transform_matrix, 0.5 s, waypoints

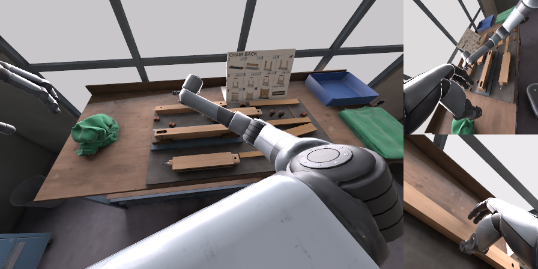R 714 -225 76, 0 -1 -100, 95 -31 0, 55, tips 17 11 124, 27 83 125, 6 83 125, -16 83 121. L 410 200 442, -1 0 -100, -45 89 1, 56, tips 16 -10 124, 27 -82 125, 6 -83 125, -16 -82 121. Base. Head -24 55. Camera 116 -29 631, 52 -23 -82, -41 -91 0
right matrix: 0.308 0.951 -0.002 0.714 0.951 -0.308 -0.011 -0.225 -0.011 0.001 -1.000 0.076; gripper: 0.055; thumb: 0.017 0.011 0.124; index: 0.027 0.083 0.125; middle: 0.006 0.083 0.125; ring: -0.016 0.083 0.121
left matrix: -0.894 -0.448 -0.009 0.410 -0.448 0.894 0.004 0.200 0.006 0.008 -1.000 0.442; gripper: 0.056; thumb: 0.016 -0.010 0.124; index: 0.027 -0.082 0.125; middle: 0.006 -0.083 0.125; ring: -0.016 -0.082 0.121
base: 0.000 0.000 0.000
head: -0.418 0.960

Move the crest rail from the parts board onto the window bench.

right matrix: 0.308 0.951 -0.001 0.714 0.951 -0.308 -0.012 -0.224 -0.012 0.003 -1.000 0.040; thumb: 0.017 0.010 0.124
left thumb: 0.016 -0.011 0.124
